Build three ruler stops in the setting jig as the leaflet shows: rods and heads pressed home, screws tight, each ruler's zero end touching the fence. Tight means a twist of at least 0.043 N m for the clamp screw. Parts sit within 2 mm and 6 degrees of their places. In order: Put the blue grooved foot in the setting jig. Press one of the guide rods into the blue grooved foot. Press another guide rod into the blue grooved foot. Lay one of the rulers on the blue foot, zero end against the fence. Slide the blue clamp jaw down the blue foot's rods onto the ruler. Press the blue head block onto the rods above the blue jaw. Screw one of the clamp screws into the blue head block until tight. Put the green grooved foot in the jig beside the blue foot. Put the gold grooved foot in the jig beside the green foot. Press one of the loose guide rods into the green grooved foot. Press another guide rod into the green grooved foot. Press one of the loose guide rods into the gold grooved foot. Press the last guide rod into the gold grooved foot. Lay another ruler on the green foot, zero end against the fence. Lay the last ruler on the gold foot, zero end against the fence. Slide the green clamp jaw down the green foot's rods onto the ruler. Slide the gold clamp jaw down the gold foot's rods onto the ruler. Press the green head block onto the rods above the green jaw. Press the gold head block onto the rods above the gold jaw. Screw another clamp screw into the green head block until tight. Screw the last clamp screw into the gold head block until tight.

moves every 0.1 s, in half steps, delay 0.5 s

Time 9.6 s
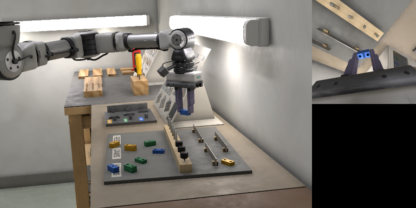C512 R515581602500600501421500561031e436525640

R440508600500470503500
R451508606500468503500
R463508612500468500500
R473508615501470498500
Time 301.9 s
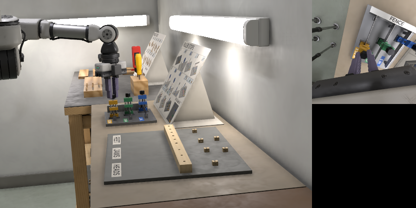C512 R453577656499600500580501560017e364510651

R500500500500618500500
R500500500499618502500
R500500500499618502500
R500500500500620500500
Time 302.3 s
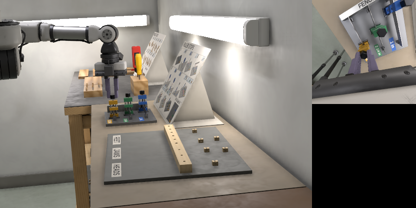C512 R453577656499600500598501482017e364513651

R500500500500620500500
R500500500500618500500
R500500500499618502500
R500500500499618502500
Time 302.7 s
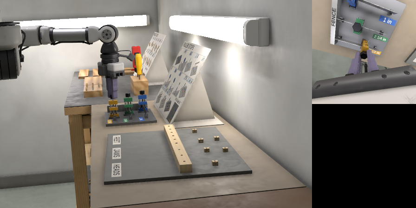C512 R453577656499600500554501416017e363517652

R500500500500618500500e499520502
R500500500500618500500
R500500500500618500500
R500500500499618502500
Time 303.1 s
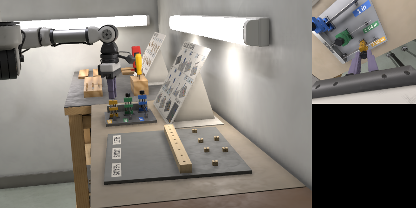C512 R453577656499600500474500403017e363520652

R500498500500618500500
R500498500500618500500
R500500500500618500500
R500500500502604501500
